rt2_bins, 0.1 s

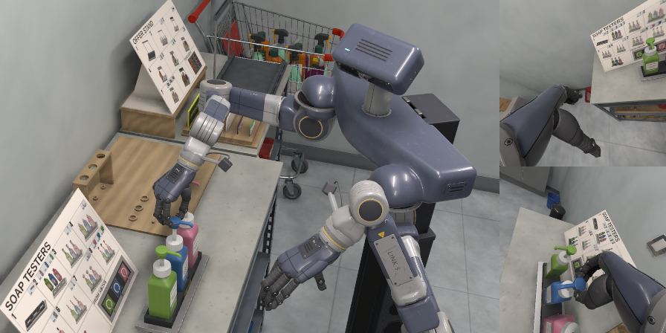R 497 -61 253, -1 2 -100, 89 45 0, 21, tips 14 28 124, 23 64 125, 6 64 125, -10 43 56, -22 42 51. L 349 351 381, 0 0 -100, -100 0 0, 96, tips 15 12 123, 21 -106 124, 4 -106 125, -13 -107 122, -28 -104 102. Base. Camera 745 1159 1286, -27 -77 -57, -95 29 6

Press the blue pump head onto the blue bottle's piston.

0 128 128 126 128 128 128 239 128 128 128 128 128 128 128 128 128 128 128 128 128 128 128 128 128 128 128 128 128 0 128 128 128 128 128 128 128 128 128 128 128 128 128 128 128 128 128 128
